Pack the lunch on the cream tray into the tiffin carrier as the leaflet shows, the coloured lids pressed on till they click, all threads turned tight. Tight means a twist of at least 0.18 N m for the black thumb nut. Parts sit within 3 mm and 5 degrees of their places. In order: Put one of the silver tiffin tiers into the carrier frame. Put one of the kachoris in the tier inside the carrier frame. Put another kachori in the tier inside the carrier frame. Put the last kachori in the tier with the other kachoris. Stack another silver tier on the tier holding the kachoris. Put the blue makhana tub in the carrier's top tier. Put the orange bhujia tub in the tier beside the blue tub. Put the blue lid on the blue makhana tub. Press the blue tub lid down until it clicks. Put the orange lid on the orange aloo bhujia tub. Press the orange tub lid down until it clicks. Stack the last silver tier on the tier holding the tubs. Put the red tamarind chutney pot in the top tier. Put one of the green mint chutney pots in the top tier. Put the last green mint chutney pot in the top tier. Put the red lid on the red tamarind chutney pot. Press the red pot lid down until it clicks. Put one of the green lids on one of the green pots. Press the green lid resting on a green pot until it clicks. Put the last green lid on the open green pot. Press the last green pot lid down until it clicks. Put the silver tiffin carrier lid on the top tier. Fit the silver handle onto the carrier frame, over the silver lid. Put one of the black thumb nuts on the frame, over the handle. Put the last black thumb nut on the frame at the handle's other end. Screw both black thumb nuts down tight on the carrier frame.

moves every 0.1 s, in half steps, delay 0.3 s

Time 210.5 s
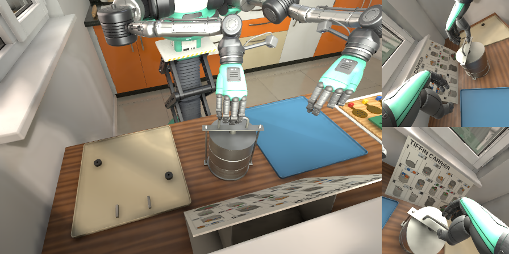C544 R525590357498600499499499400032t515523624i522570625m504570625r487571622l473573609e442545408 L584592361499600499573502569033t515477624i524429625m506429625r490460566l479461560e577551453

R410558478502474499500
R420566480502474499500
R424568482500472500500
R426574483500472500500e433524529
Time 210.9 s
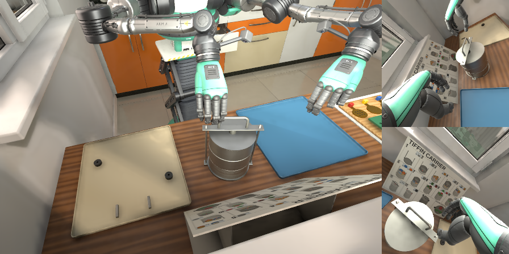C544 R508593353498600499516499401032t515523624i522570625m504570625r487571622l473573609e423549410 L584592361499600499573501569033t515477624i524429625m506429625r490460566l479461560e577551453

R428576484500470500500e442522530
R432580483500470497500e450524528
R435582483500468497500e461524524
R442584486500468500500e472524520
